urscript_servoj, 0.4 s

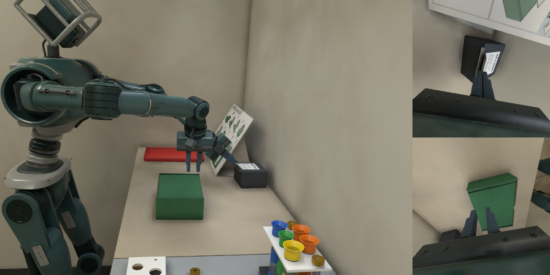R joints 96 42 -103 87 -74 72 -51, 518 -181 1028, 0 24 -97, -100 -4 -1, 20. L joints 79 22 -104 70 -147 48 -5, 695 134 950, 76 3 -65, 64 9 76, 0. Torso joints 473. Base. Camera 490 -1264 1403, 6 97 -24, 100 -5 5
servoj([1.6831, 0.7368, -1.7971, 1.5213, -1.2946, 1.2630, -0.8844]) # right
rq_move(208) # right
servoj([1.3833, 0.3898, -1.8124, 1.2204, -2.5659, 0.8376, -0.0839]) # left
rq_move(254) # left
set_torso([0.473])
set_base([0.000, 0.000, 0.0000])

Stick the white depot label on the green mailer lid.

servoj([1.6842, 0.7381, -1.7972, 1.5240, -1.2952, 1.2627, -0.8827]) # right
servoj([1.4776, 0.3999, -1.7766, 1.2200, -2.4311, 0.8675, -0.2097]) # left
set_base([0.000, 0.000, 0.0003])
